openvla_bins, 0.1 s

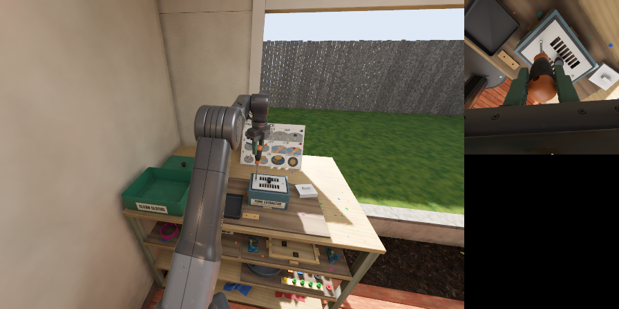R 121 -19 853, 2 86 51, 73 -36 58, 33. Camera 1577, 0 -86 -52

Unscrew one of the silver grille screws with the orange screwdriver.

129 128 128 128 167 151 54
